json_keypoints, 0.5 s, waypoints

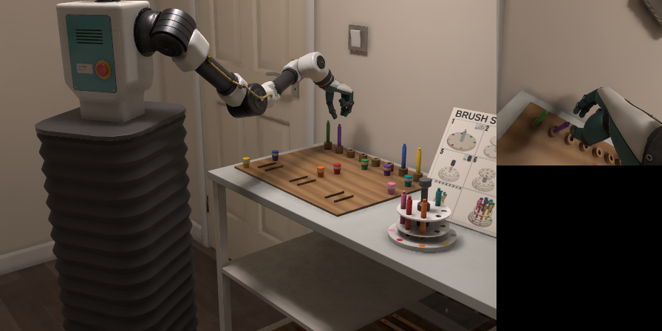R 636 -450 149, 8 -6 -99, 80 -59 10, 22, tips 15 28 124, 23 65 126, 6 66 125, -10 40 66, -21 39 60. Base. Camera -1428 -1039 691, 86 39 -32, 40 -91 -3
{"arm": {"points": [625.4, -443.2, 268.8, 618.6, -437.9, 147.3, 652.6, -462.8, 151.7], "thumb": [14.7, 28.2, 124.3], "index": [23.3, 65.2, 125.6], "middle": [6.2, 65.9, 124.9], "ring": [-9.6, 40.1, 66.0], "little": [-21.4, 38.9, 59.6]}, "base": [0.0, 0.0, 0.000]}

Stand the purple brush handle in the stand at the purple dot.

{"arm": {"points": [625.6, -443.8, 221.6, 619.0, -438.4, 100.0, 653.2, -463.2, 104.5], "thumb": [14.9, 28.1, 124.2], "index": [23.3, 65.3, 125.6], "middle": [6.1, 66.0, 124.9], "ring": [-9.6, 40.1, 66.1], "little": [-20.9, 39.5, 58.9]}, "base": [0.0, 0.1, 0.000]}
